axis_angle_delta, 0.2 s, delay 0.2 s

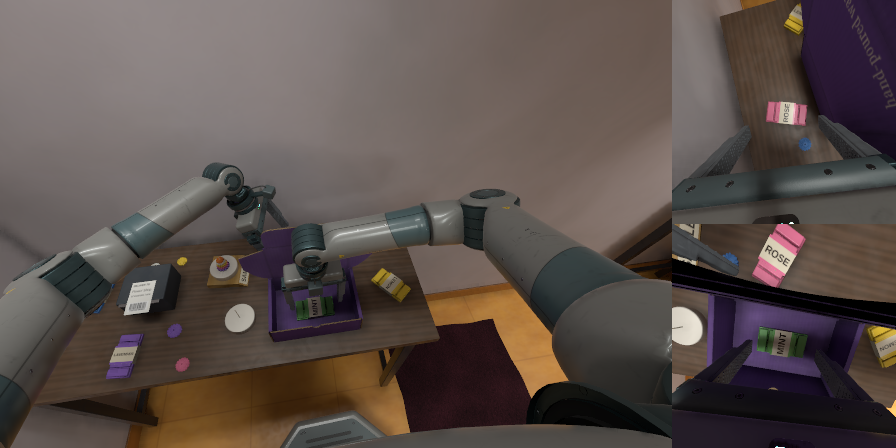R 471 -20 62, 1 0 -100, 1 -100 0, 116. L 648 56 103, -7 -37 -93, -99 16 1, 125. Base. Camera 132 -12 804, 62 -11 -78, -18 -98 0

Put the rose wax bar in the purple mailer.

right position: 0.1 -9.7 6.1; rotation: 0.09 -0.16 0.98 17.0; gripper: 8.3
left position: -1.1 -3.3 -2.6; rotation: -0.29 0.05 -0.96 13.9
base: 0.0 0.0 0.0
